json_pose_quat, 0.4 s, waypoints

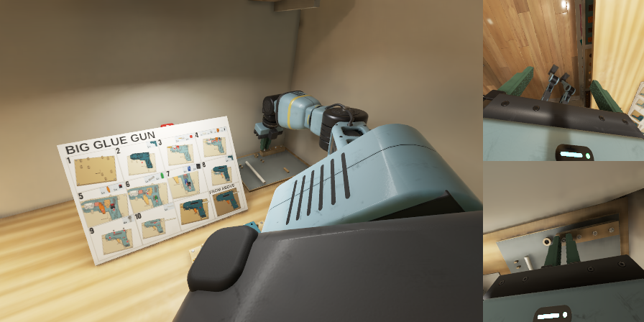R 330 -847 52, 17 -17 -97, -71 -70 -1, 11. L 456 252 281, 0 0 -100, 41 -91 0, 110. Base. Head -70 34. Camera 164 -84 489, 28 -78 -55, -94 -34 0
{"right": {"position": [0.330, -0.847, 0.052], "rotation": [0.044, 0.916, -0.383, 0.112], "gripper": 0.011}, "left": {"position": [0.456, 0.252, 0.281], "rotation": [0.002, 0.978, 0.209, -0.001], "gripper": 0.110}, "base": [0.000, 0.000, 0.000], "head": [-1.226, 0.585]}

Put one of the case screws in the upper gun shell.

{"right": {"position": [0.330, -0.847, 0.046]}}
